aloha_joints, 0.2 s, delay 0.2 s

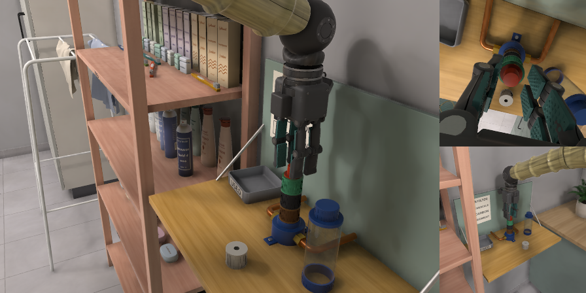R joints 138 29 8 73 -29 -66 5, 857 -500 164, 0 0 -100, -11 -99 0, 36. Torso joints 556. Camera 403 -951 482, 50 76 -42, 84 -55 0
[2.400, 0.505, 0.136, 1.277, -0.510, -1.147, 0.082, 0.32, 0.556]

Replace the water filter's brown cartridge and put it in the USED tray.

[2.400, 0.504, 0.137, 1.281, -0.510, -1.144, 0.084, 0.00, 0.556]
